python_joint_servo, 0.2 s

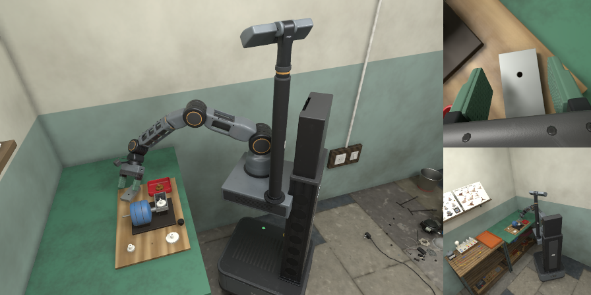R joints -22 57 69 58 55 70, 579 351 69, -7 72 -69, 99 10 0, 64. Torso joints 488. Base. Camera -269 1034 931, 38 -74 -56, -91 -42 -6
arm.servo_j([-0.385, 1.003, 1.204, 1.008, 0.959, 1.228])
arm.gripper.move(0.064)
torso.move(0.488)
base.move(0.000, 0.000, 0.000)

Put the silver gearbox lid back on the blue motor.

arm.servo_j([-0.385, 1.042, 1.196, 1.027, 0.942, 1.196])
arm.gripper.move(0.067)
